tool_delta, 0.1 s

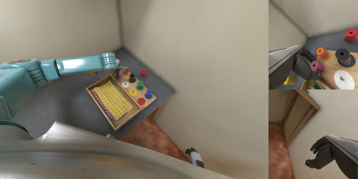R 296 703 -9, 3 100 9, 28 -10 96, 34, tips 15 22 125, 21 71 125, 4 71 126. L -105 529 456, 0 100 0, 8 0 -100, 47, tips 15 -16 125, 21 -78 126, 4 -78 126. Base. Camera 1365, 0 85 53, 100 0 0

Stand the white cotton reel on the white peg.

R500500500500500500499t500500500i500500500m500500500 L500500495500500500501t500500500i500499500m500499500 B500500500
